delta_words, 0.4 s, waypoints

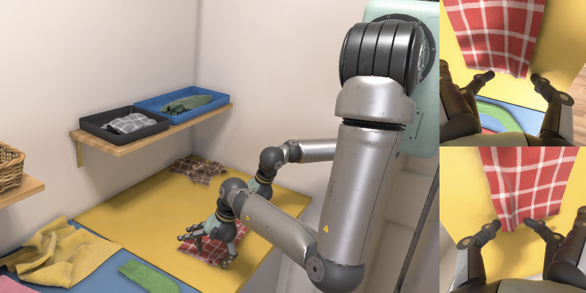R 160 719 1067, -18 98 11, -83 -21 51, 41, tips 0 -30 145, 23 102 129, 0 28 146, -23 102 129. L 35 720 849, -18 98 11, 84 21 -50, 64, tips 0 41 145, 23 -102 129, 0 -40 147, -23 -101 131. Base. Camera 1549, 3 41 91, 100 -8 0

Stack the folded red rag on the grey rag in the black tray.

R left 1 up 37 away 10 tipnear 1 cw 5 close 1t500500500i500500500m500500500r500500500 L left 1 up 36 ccw 5 tipright 1 open 1t500501500i500499500m500499500r500498498 B500500500
